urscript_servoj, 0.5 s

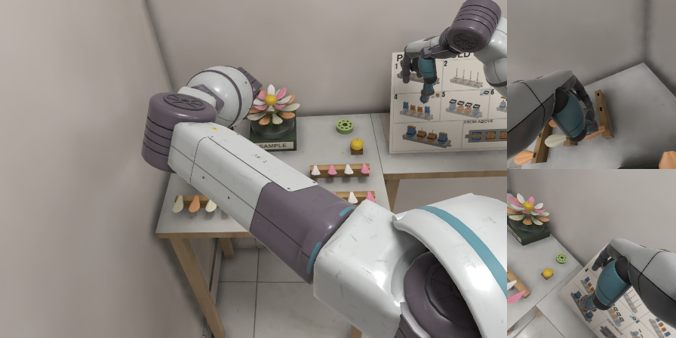R joints 61 37 -35 119 35 -101 45, 681 -163 250, 0 0 -100, 100 0 0, 46, tips 22 12 153, 22 103 155, 8 54 93. L joints 107 33 -121 68 -111 78 -53, 862 381 64, 6 -2 -100, -13 -99 2, 0, tips 24 -43 133, 27 -72 135, 9 -53 81. Torso joints 526. Base. Camera -100 410 928, 68 -10 -72, -25 -96 -11
servoj([1.0714, 0.6385, -0.6116, 2.0785, 0.6151, -1.7665, 0.7845]) # right
rq_move(157) # right
set_thumb([0.022, 0.012, 0.153]) # right
set_index([0.022, 0.103, 0.155]) # right
set_middle([0.008, 0.054, 0.093]) # right
servoj([1.8751, 0.5806, -2.1083, 1.1851, -1.9455, 1.3694, -0.9252]) # left
rq_move(255) # left
set_thumb([0.024, -0.043, 0.133]) # left
set_index([0.027, -0.072, 0.135]) # left
set_middle([0.009, -0.053, 0.081]) # left
set_torso([0.526])
set_base([0.000, 0.000, 0.0000])

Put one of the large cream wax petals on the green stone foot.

set_thumb([0.022, 0.013, 0.153]) # right
set_index([0.022, 0.104, 0.155]) # right
servoj([1.8295, 0.5107, -1.9770, 1.0829, -1.6606, 1.7223, -0.3198]) # left
set_thumb([0.025, -0.049, 0.131]) # left
set_index([0.028, -0.067, 0.132]) # left
set_middle([0.009, -0.056, 0.078]) # left
set_base([0.000, 0.000, -0.0002])
